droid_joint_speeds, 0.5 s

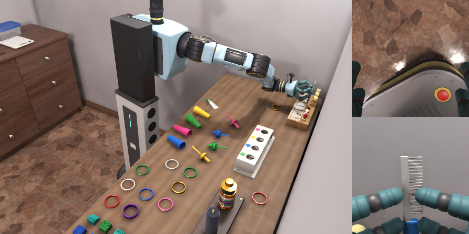R joints 73 61 -116 73 1 -97 -135, 485 -655 922, 17 -98 12, -98 -18 -6, 10, tips 19 -14 107, 19 12 107, -19 15 108, -19 -15 108. L joints 27 26 -122 64 -149 43 59, 144 252 429, -8 23 -97, 82 -54 -19, 112, tips 19 66 131, 19 -66 131, -19 -66 131, -19 66 131. Torso joints 665. Base. Camera -891 -974 1665, 60 54 -59, 67 -74 0

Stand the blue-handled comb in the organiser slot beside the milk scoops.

[-0.02, -0.02, 0.00, -0.03, 0.01, 0.01, 0.00, 0.91, 0.000, 0.000, 0.000, 0.000, 0.000, 0.000, 0.000, 0.000, 0.000, 0.000, 0.000, 0.000, 0.00, 0.00, 0.00, 0.00, 0.00, 0.00, 0.00, 0.00, 0.000, 0.000, 0.000, 0.000, 0.000, 0.000, 0.000, 0.000, 0.000, 0.000, 0.000, 0.000, 0.000, 0.000, 0.000, 0.000]
